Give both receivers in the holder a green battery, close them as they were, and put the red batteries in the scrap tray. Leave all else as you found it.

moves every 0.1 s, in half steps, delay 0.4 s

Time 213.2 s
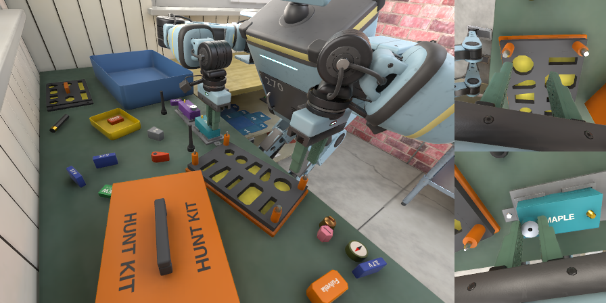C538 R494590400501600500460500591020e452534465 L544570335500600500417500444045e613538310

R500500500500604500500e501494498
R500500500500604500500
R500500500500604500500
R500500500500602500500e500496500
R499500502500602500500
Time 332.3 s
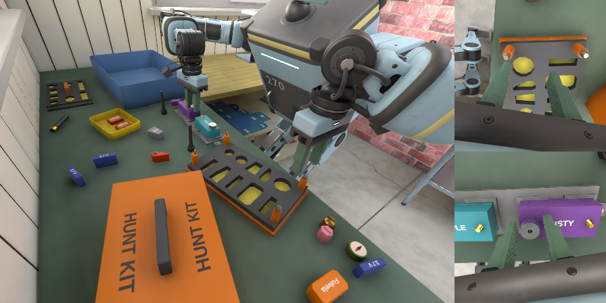C538 R475590429500600500417500556033e447535501 L545570335499600500417499444045e614539310

R500500500500462500500
hold
hold
R500500500500500500485
hold
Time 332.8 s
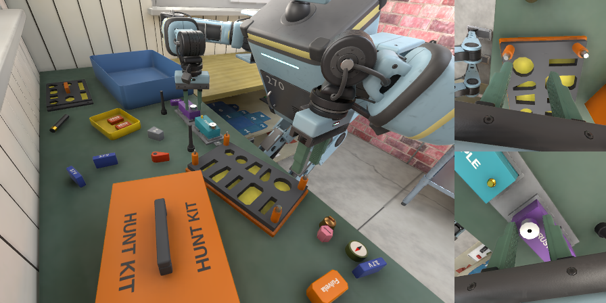C538 R474590429500600500403500475033e447535501 L545570335499600500417499444045e614539310

hold
hold
R500500500500508500500
R500500500500544500493e500492500
R500500500500582500504
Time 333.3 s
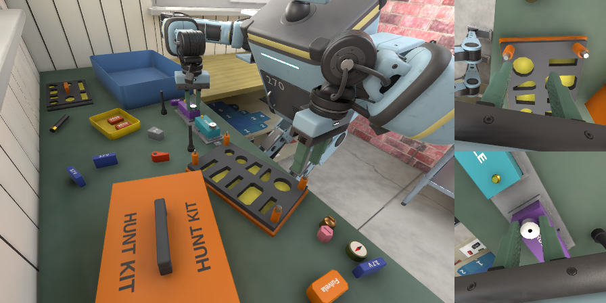C538 R475590429500600500403500474022e447535501 L545570335499600500417499444045e614539310

R500500500500600500500
R500500500500604500500e501494498
R500500500500604500500
R500500500500604500500
R500500500500604500500e500498500
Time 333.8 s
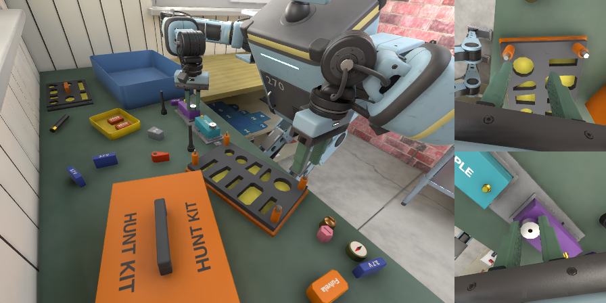C538 R475590429500600501401500516022e447535501 L545570335499600500417499444045e614539310

R500500500500602500500
R500500500500602500500e500492504
R500500500500604500500
R498500499499604502500
R498500499499604502500e500494500
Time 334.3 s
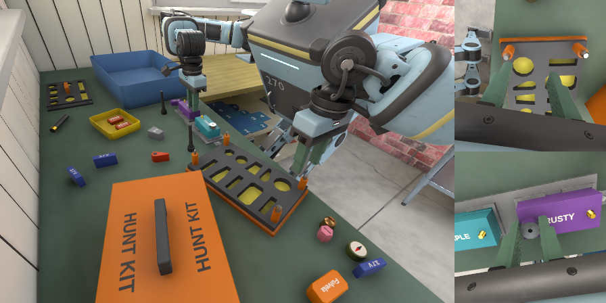C538 R475590429500600501459499591022e447534500 L545570335499600500417499444045e614539310

R498500499499604502500
R498500499500604500500
R498500499500602500500e501498498
R498500499499602502500
R498500499499604502500e501494498
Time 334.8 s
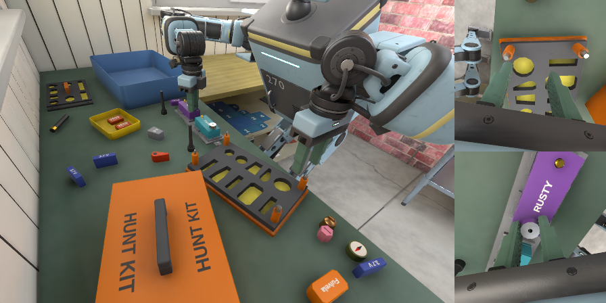C538 R475590429501600501554499584022e447532501 L545570335499600500417499444045e614539310

R498500499499604502500 Le500500500
R498500499499604502500
R499500497499604502500
R498500499500604500500
R498500499500602500500e501496498
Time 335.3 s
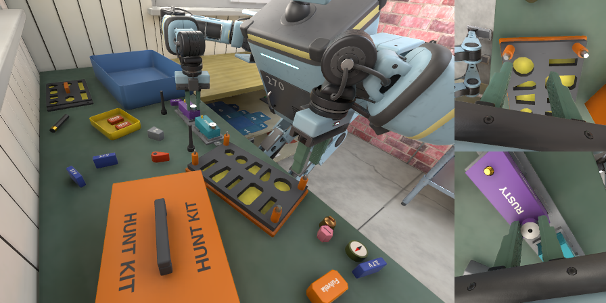C538 R475590429501600501600499502022e447531501 L545570335499600500417500444045e614539310

R498500499499602502500
R500500500499604502500e502492496
R498500499499604502500
R498500499499604502500
R498500499499604502500e502490496
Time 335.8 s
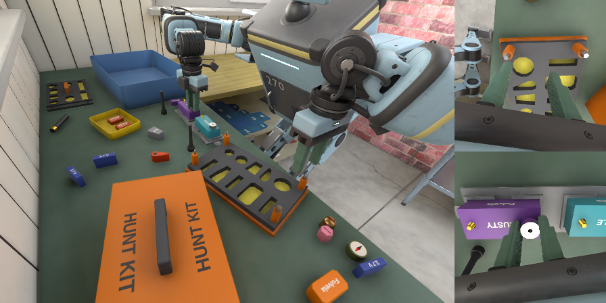C538 R475590429501600501557500418022e447531501 L545570335499600500417499444045e614539310

R500500500500602500500
R500500500500602500500
R500500500499596502500
R500500500499560502500
R498500499500522500500
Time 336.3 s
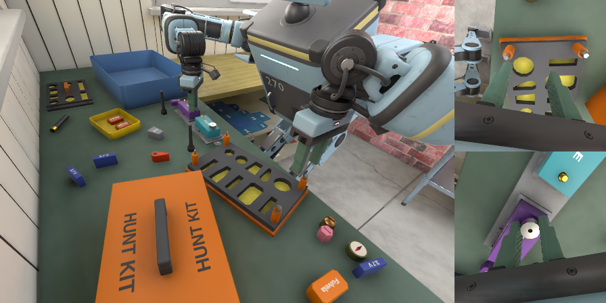C538 R475590429500600501463501407022e447529500 L545570335499600500417499444045e614539310

hold
hold
R500500500499500502511
hold
hold
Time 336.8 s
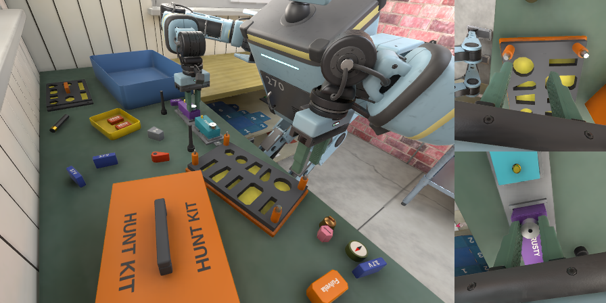C538 R475590429500600501419501442022e447529500 L545570335499600500417499444045e614539310

hold
R500500500500492500500e500494500
R500500500500456500500e499494502
R500500500501416498500
R500500500501400498500
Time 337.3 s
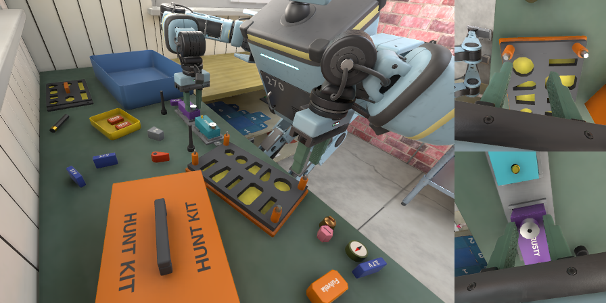C538 R475590429500600501419500442033e447529500 L545570335499600500417499444045e614539310

R500500500500398500500e499504502
R500500500500396500500
R500500500500396500500
R500500500501396498500e500500500
R500500500501396498500
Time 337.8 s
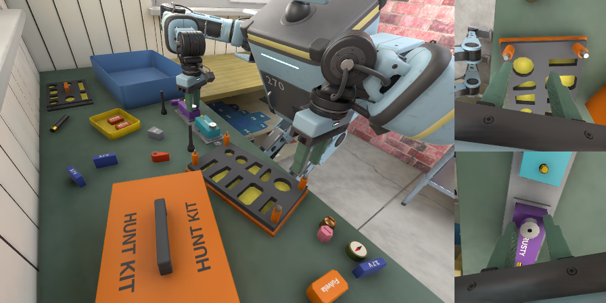C538 R474590429500600501468501405033e447529500 L545570335499600500417499444045e614539310

R500498500500396500500
R500500500500398500500
R500500500500398500500e499504502
R500500500500396500500
R500500500500396500500e501500498
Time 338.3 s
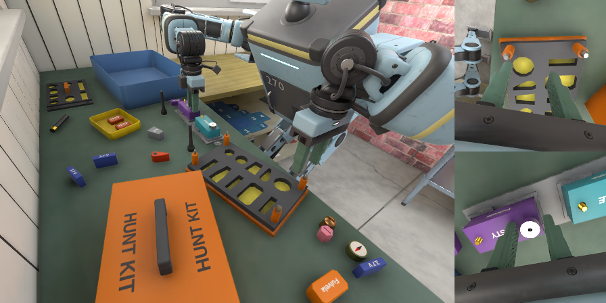C538 R475590429500600500562500421033e447531501 L545570335499600500417499444045e614539310

R500500500500396500500
R500500500500396500500
R500500500502398501500e500502496
R500500500500398500500
R501500498500396500500
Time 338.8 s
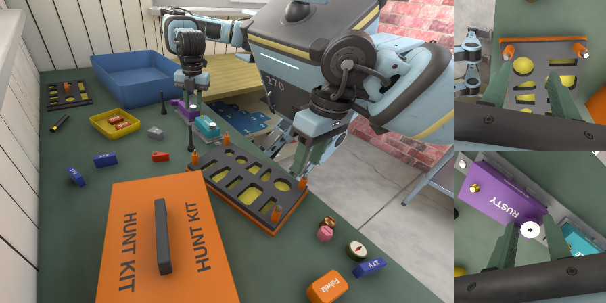C538 R474590429500600500600500508033e447532501 L545570335499600500417499444045e614538310

R500500500500396500500e500500500
R500500500500396500500
R500498500500396500500
R500500500500396500500e500500500
R500500500500396500500
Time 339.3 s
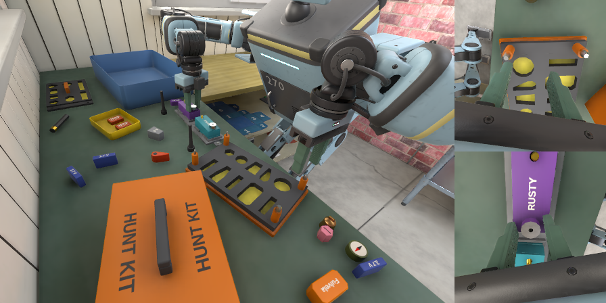C538 R475590429500600500548500588033e447533501 L545570335499600500417499444045e614539310

R500500500500398500500
R500500500500398500500
R500500500502396501500e500500496
R500500500502396501500
R500498500500396500500
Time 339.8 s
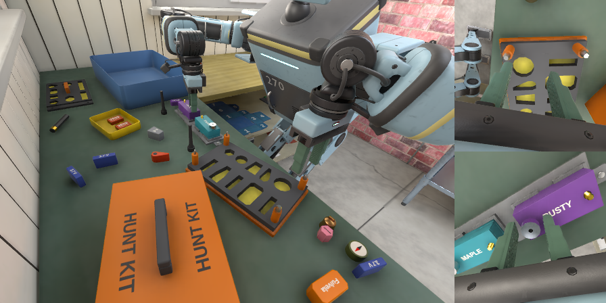C538 R475590429500600500453500588033e447534501 L545570335499600500417499444045e614539310

R500498500501396498500e500500500
R500500500501404498500
R500500500500442500500
R500500500500480500500
hold
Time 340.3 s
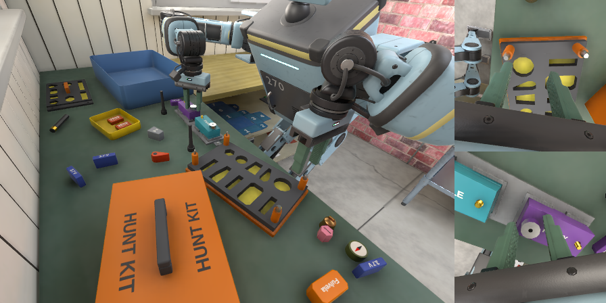C538 R475590429500600501400500509033e447534500 L545570335499600500417499444045e614539310

hold
R500502500500500500467
hold
hold
hold
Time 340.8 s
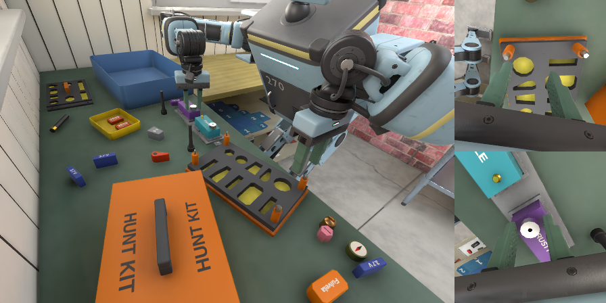C538 R475590429500600501404500473033e447535500 L545570335499600500417499444045e614539310

R500500500500508500500
R500500500500544500500
R500500500500584500500e500494500
R500500500500600500500
R500500500500602500500
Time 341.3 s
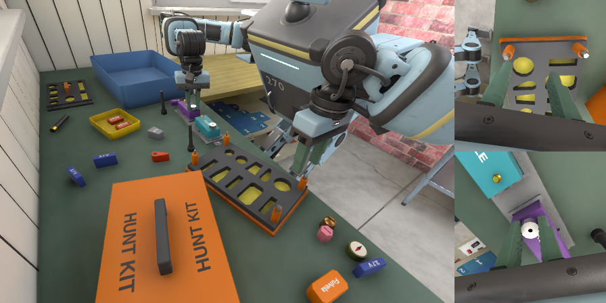C538 R475590429500600501403500474020e447535500 L545570335499600500417499444045e614539310

R500500500499604502500e500492504
R500500500499604502500
R500500500500604500500
R500500500500604500500
R500500500500604500500e500494500
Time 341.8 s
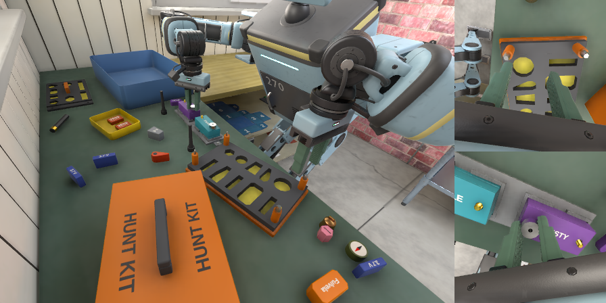C538 R475590429500600501415500552020e447534500 L545570335499600500417499444045e614538310

R500500500500604500500
R500500500499604502500
R498500499499602502500e501494498
R500500500500602500500
R500500500500604500500
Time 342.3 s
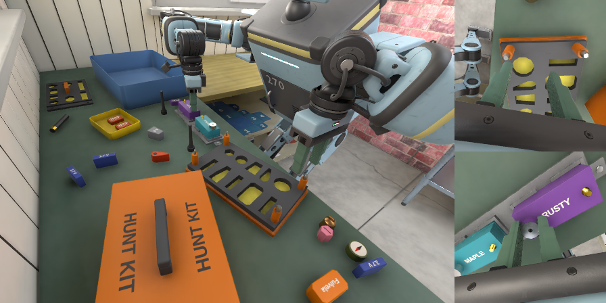C538 R475590429501600501497499600020e447533501 L545570335499600500417499444045e614539310

R500500500500604500500e502490501
R498500499500604500500
R499500497499604502500
R498500499501604503500e500496496
R498500499499604502500
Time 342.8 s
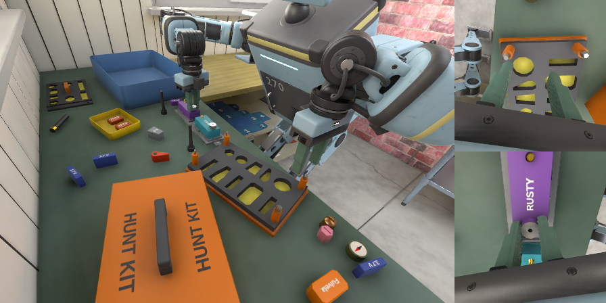C538 R475590429501600500582499558020e447532501 L545570335499600500417499444045e614538310

R498500499499604502500
R498500499500604500500e501494498
R498500499500604500500
R498500499499604502500
R498500499499602502500e502492496
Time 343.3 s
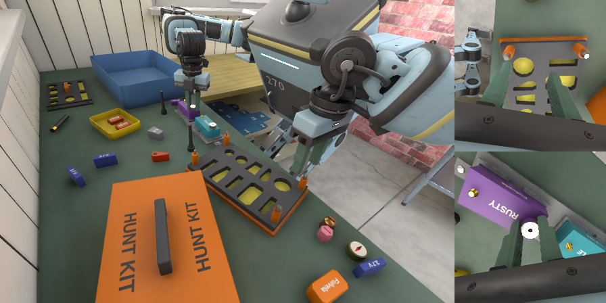C538 R475590429500600500593500463020e447531501 L545570335499600500417499444045e614539310

R498500499499602502500
R498500499501604503500
R497500501502604501500e501490498
R497500501500604500500
R498500499499604502500
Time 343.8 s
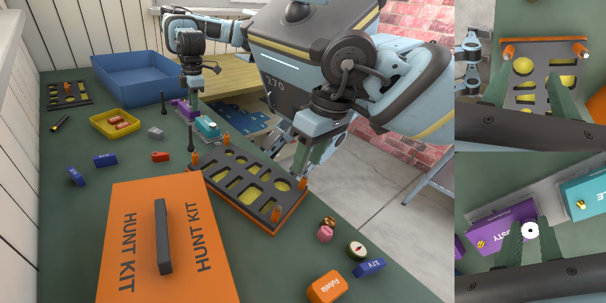C538 R475590429501600500521500402020e447530501 L545570335499600500417499444045e614539310

R498500499499596502500e499494497
R498500499499560502500
R498500499500522500500
hold
hold
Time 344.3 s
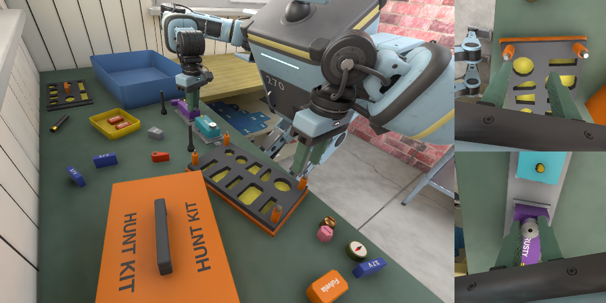C538 R475590429500600501430501428020e447528501 L545570335499600500417499444045e614539310

R500500500499498502513
hold
hold
R500500500
R500500500500494500500
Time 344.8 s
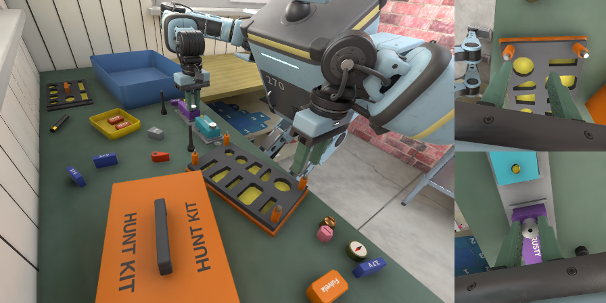C538 R475590429501600501419501442022e447528501 L545570335499600500417499444045e614538310

R500500500500456500500
R500500500500416500500
R500500500500400500500e499500502
R500500500500398500500
R500500500502398501500
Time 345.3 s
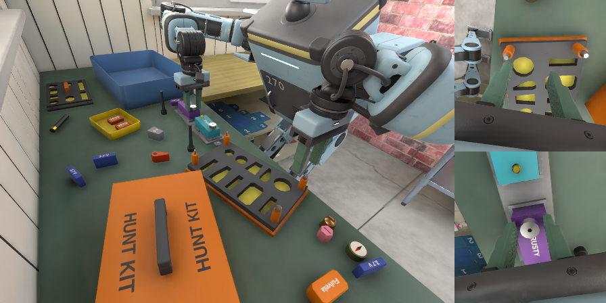C538 R474590429500600500423500436033e447528501 L545570335499600500417499444045e614538310

R500500500502396501500
R500500500500396500500e500504500
R500500500501396498500
R500500500501396498500e500500500
R500500500500396500500
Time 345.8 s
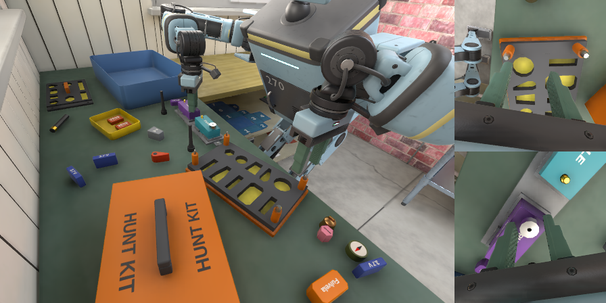C538 R474590429500600501507501400033e447530500 L545570335499600500417499444045e614539310

R500500500500398500500
R500500500500398500500
R500500500500396500500e500498500
R499500502500396500500
R500498500500396500500
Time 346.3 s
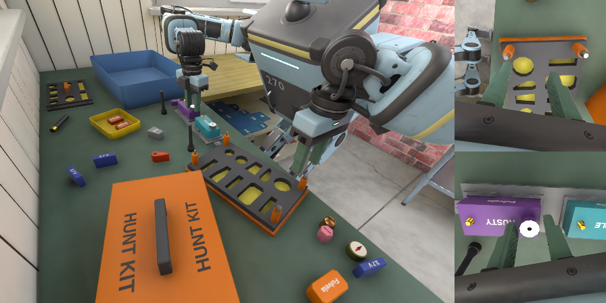C538 R474590429500600500587500451033e447531501 L545570335499600500417499444045e614538310

R500500500500398500500
R500500500500398500500e500502500
R500500500500396500500
R500500500500396500500
R500500500500396500500e500502500
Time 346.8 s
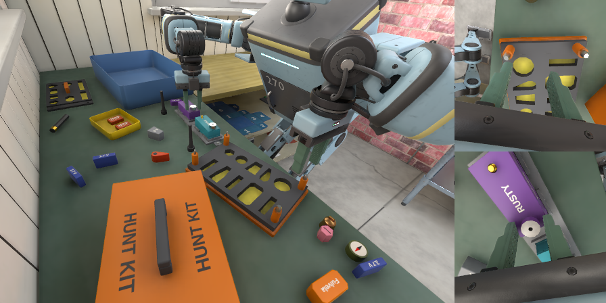C538 R474590429501600500589499546033e447532501 L545570335499600500417499444045e614539310

R500500500500396500500
R500500500500396500500
R500500500500398500500e500502500
R500500500500398500500
R500500500500396500500
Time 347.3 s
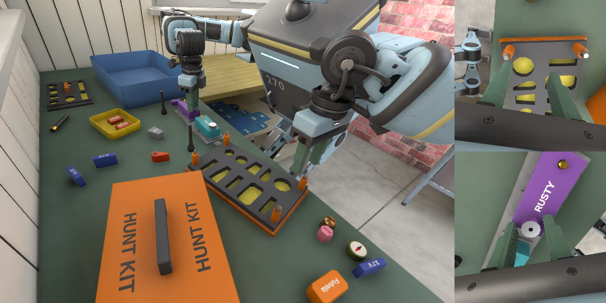C538 R474590429501600500511500599033e447533501 L545570334499600500417499444045e615538310

R500500500500396500500e499498502
R500500500500396500500
R500500500500396500500
R500500500500398500500
R500500500500404500500e499500502
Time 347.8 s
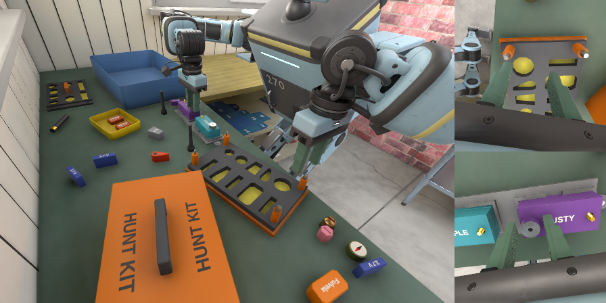C538 R474590429501600501423500564033e447534501 L545570335499600500417499444045e615538310

R500500500500440500500
R500500500500480500500
hold
hold
R500500500500500500467
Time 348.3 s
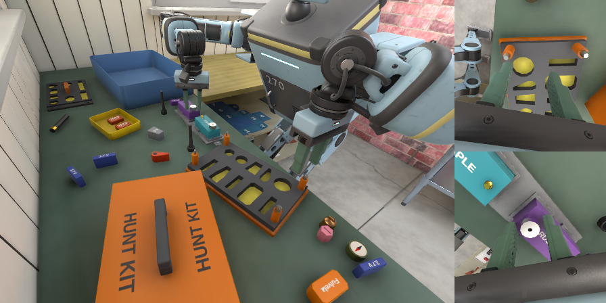C538 R474590429500600501403500477033e447535501 L545570335499600500417499444045e614539310

hold
hold
hold
R500500500500524500500
R500500500500566500500
R500500500500594500500
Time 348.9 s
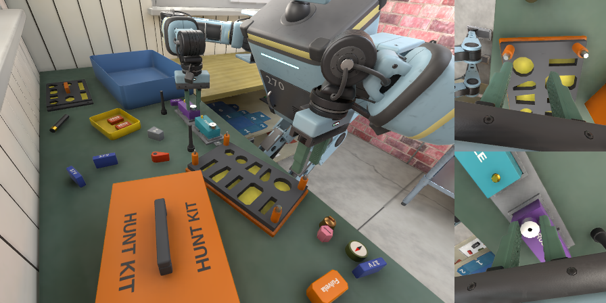C538 R474590429500600501404500474022e447535501 L545570335499600500417499444045e614539310

R500500500500602500500e500494500
R500500500500604500500
R500500500500604500500
R500500500498604499500e501494503
R500500500498604499500
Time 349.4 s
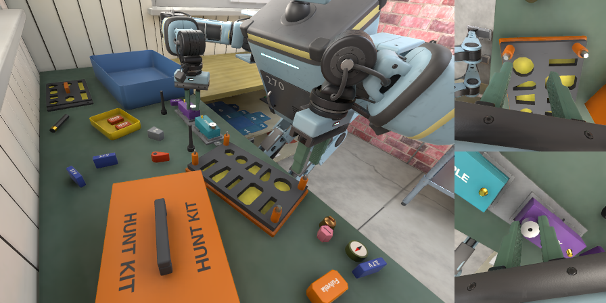C538 R474590429500600501403500526022e447534501 L545570335499600500417499444045e614539310

R500500500500602500500
R500500500500602500500e501498498
R500500500500604500500
R498500499500604500500e501490503
R498500499499604502500
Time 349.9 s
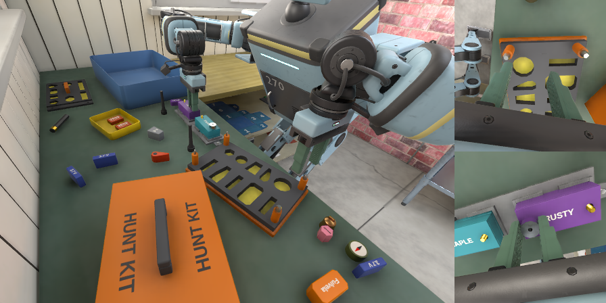C538 R474590429501600500468500595022e447534501 L545570335499600500417499444045e614539310

R498500499499604502500
R500500500499604502500
R498500499500604500500e499496502
R498500499500602500500
R498500499499602502500e502492496
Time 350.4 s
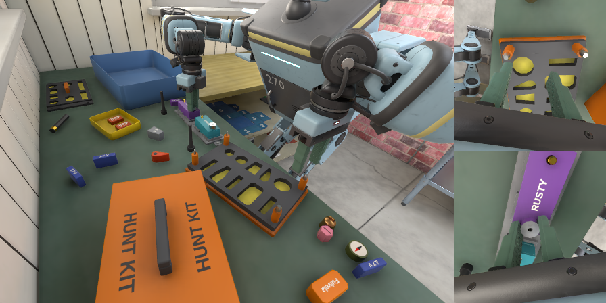C538 R475590429501600500562499579022e447532501 L545570335499600500417499444045e615538310

R498500499499604502500
R498500499499604502500
R498500499499604502500e501494498
R498500499500604500500
R498500499500604500500
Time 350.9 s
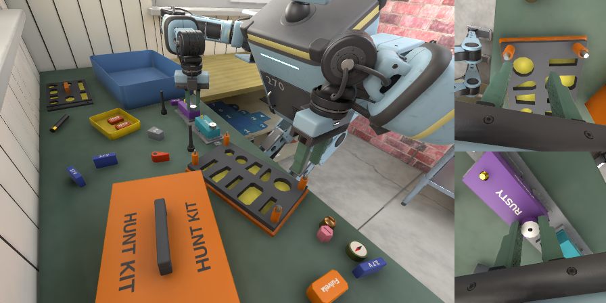C538 R475590429501600500600499492022e447531501 L545570335499600500417499444045e614539310

R498500499499604502500e502492496
R498500499501604503500
R498500499501604503500
R498500499499602502500e501488498
R498500499499602502500
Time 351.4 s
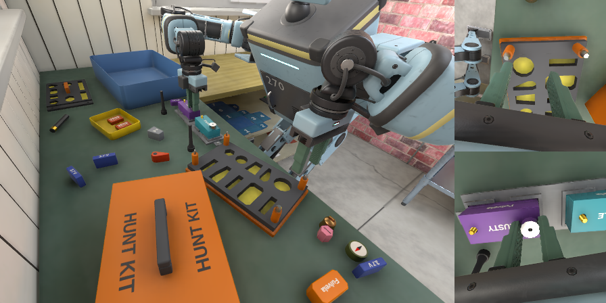C538 R475590429501600500548500412022e447530501 L545570335499600500417499444045e614539310

R498500499500604500500
R498500499500604500500
R498500499499580502500e500494500
R500500500499538502500
hold
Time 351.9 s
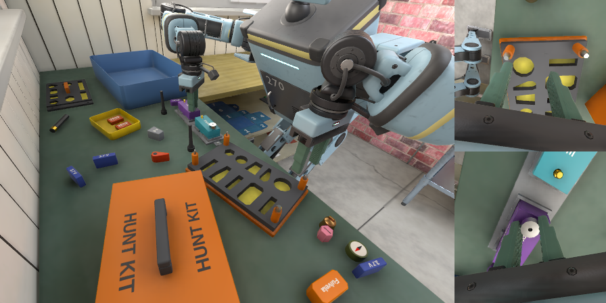C538 R475590429500600501454501411022e447529501 L545570335499600500417499444045e614539310

hold
R498500499500500500500
R498500499500500500511
hold
hold
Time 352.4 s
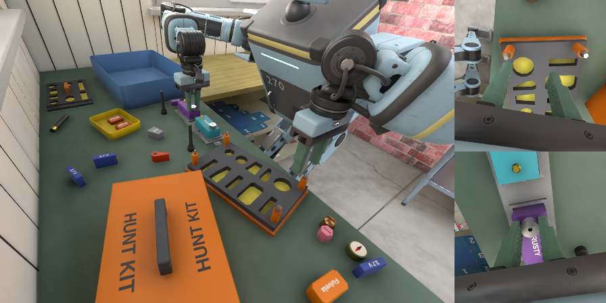C538 R475590429500600501419501441022e447528501 L545570335499600500417499444045e614539310

hold
R502500501500476500500
R502500501500434500500
R500500500500406500500e499502502
R500500500500398500500
